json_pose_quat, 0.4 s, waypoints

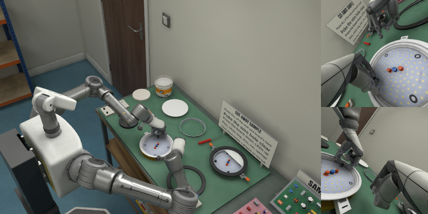R 635 -188 73, 44 29 -85, 71 46 53, 0, tips 22 47 87, 19 51 134, 7 47 81, -11 44 71. L 623 -25 38, 5 12 -99, -75 66 4, 0, tips 18 -40 122, 19 -63 124, 7 -48 72, -11 -45 64. Base. Camera -202 -1000 1402, 49 57 -66, 76 -65 0
{"right": {"position": [0.635, -0.188, 0.073], "rotation": [0.130, 0.457, 0.846, 0.242], "gripper": 0.000, "thumb": [0.022, 0.047, 0.087], "index": [0.019, 0.051, 0.134], "middle": [0.007, 0.047, 0.081], "ring": [-0.011, 0.044, 0.071]}, "left": {"position": [0.623, -0.025, 0.038], "rotation": [0.047, -0.410, 0.910, 0.044], "gripper": 0.000, "thumb": [0.018, -0.040, 0.122], "index": [0.019, -0.063, 0.124], "middle": [0.007, -0.048, 0.072], "ring": [-0.011, -0.045, 0.064]}, "base": [0.000, 0.000, 0.000]}

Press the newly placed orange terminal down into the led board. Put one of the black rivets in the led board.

{"right": {"thumb": [0.023, 0.047, 0.086], "index": [0.019, 0.052, 0.134]}, "left": {"position": [0.623, -0.025, 0.035], "thumb": [0.018, -0.043, 0.121], "index": [0.020, -0.060, 0.122]}}
